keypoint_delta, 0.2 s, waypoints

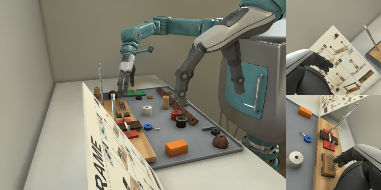R -61 285 792, 0 100 -1, -25 -1 -97, 96, tips 15 -12 123, 21 105 125, 4 106 125. L 117 128 336, 0 100 0, 96 0 28, 96, tips 15 12 123, 21 -106 124, 4 -106 125. Base. Camera 384, 0 37 93, 100 1 0

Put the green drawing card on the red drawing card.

R504505559465499499537500502t500500500i500501500m500500500 L500500500 B500500500
